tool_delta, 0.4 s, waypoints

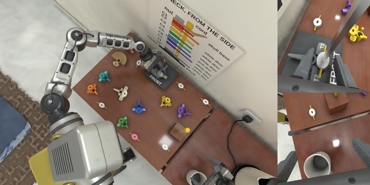R 280 934 -127, -31 90 31, 71 0 70, 110. L 119 1051 358, 56 69 -45, -63 0 -78, 40. Base. Camera 1117, 0 97 23, 100 0 0

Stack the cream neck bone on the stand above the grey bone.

R616462586499503501490 L471506369498497503500 B500500500
